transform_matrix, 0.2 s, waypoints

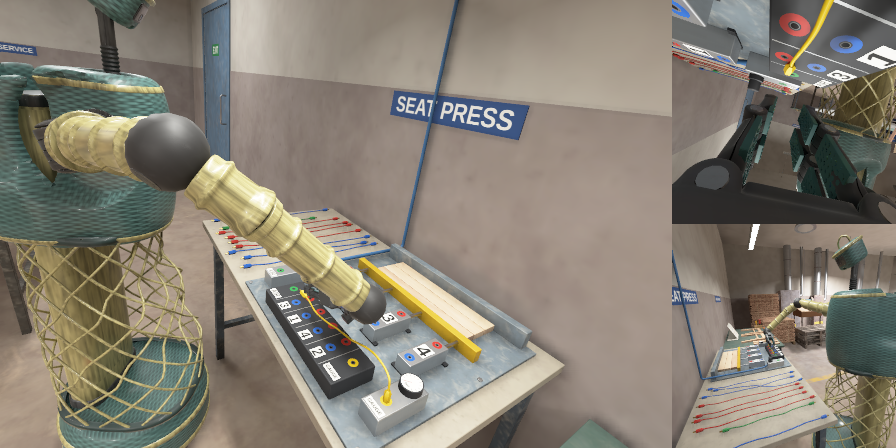R 700 -282 144, -50 79 -34, -84 -54 0, 28. Base. Camera 688 -1067 649, 6 92 -38, 99 -1 12
matrix: 0.183 -0.845 -0.503 0.700 -0.288 -0.535 0.794 -0.282 -0.940 -0.001 -0.342 0.144; gripper: 0.028
base: 0.000 0.000 0.000

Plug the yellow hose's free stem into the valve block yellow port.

matrix: 0.178 -0.854 -0.489 0.692 -0.291 -0.521 0.803 -0.263 -0.940 -0.001 -0.341 0.122
